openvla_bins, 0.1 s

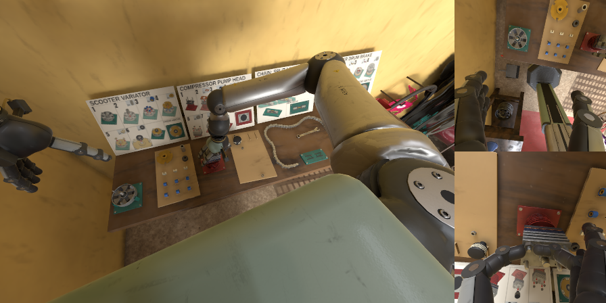R -46 10 725, -8 45 89, -89 38 -27, 9, tips 0 -16 129, 23 84 142, 0 12 131, -23 82 143. L -370 37 359, 0 55 84, 92 -33 21, 126, tips 0 76 145, 23 -74 147, 0 -74 147, -23 -74 147. Base. Head -23 57. Camera 743, 0 -54 -84

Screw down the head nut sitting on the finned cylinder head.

128 128 128 130 109 89 30 128 125 128 128 128 128 128 129 128 128 128 128 128 128 128 128 128 128 255 128 128 128 128 128 128 128 128 128 128 128 128 128 128 128 128 128
